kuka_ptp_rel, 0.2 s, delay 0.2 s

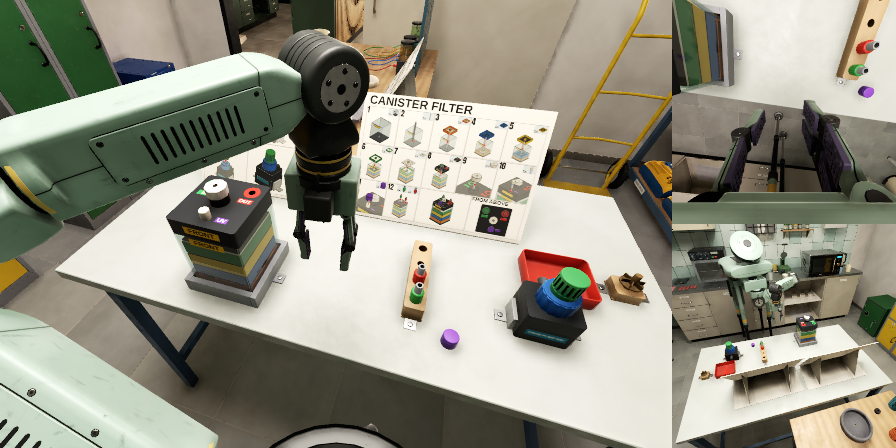R joints -74 113 64 126 57 96 -51, 553 15 208, 0 1 -100, -15 -99 -1, 48. Torso joints 605. Base. Head 0 44. Camera 238 0 559, 73 0 -69, 0 -100 0

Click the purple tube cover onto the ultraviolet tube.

PTP_REL {A1 9.55, A2 -1.65, A3 2.29, A4 1.36, A5 2.59, A6 -0.97, A7 -17.47}
